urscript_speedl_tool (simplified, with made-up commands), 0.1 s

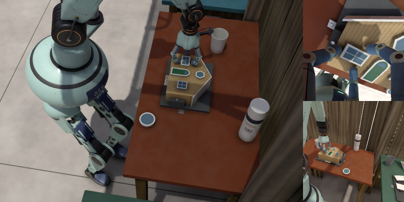R 143 1072 958, 0 100 0, -17 0 -99, 52, tips 0 -33 147, 30 17 147, -30 17 147. Base. Camera 1968, 0 82 57, 100 0 0

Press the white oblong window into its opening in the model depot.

speedl(in_tool([0.001, 0.006, 0.028, 0.00, 0.00, 0.00]), a=5)
rq_move(177)
set_thumb([0.000, 0.052, 0.000])
set_index([-0.038, -0.021, -0.001])
set_middle([0.028, -0.016, 0.004])
set_base([0.000, 0.000, 0.00])
